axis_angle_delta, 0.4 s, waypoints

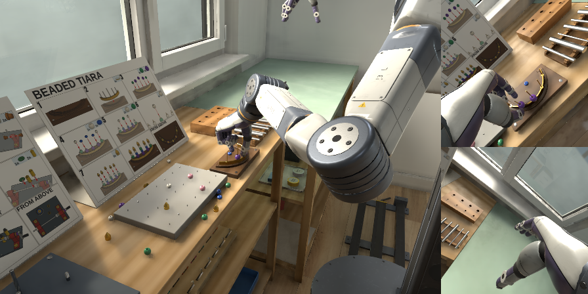R 431 -281 356, 0 0 -100, 100 0 0, 96, tips 15 -12 123, 21 106 124, 4 106 125, -13 107 122, -28 104 102. L 450 206 60, -3 -10 -99, -97 26 0, 12, tips 15 -28 124, 15 -66 126, 6 -43 74, -10 -40 66, -22 -39 59. Base. Camera 113 969 475, 41 -80 -44, -89 -45 -1

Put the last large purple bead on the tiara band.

right position: 0.0 0.0 0.0
left position: 1.4 2.5 3.5; rotation: 0.06 0.02 1.00 8.1; gripper: 1.2; thumb: 0.0 0.1 0.0; index: -0.1 0.0 0.0; middle: 0.0 0.0 0.0; ring: 0.0 0.0 0.0; little: 0.0 0.0 0.0
base: 0.0 -0.1 0.0
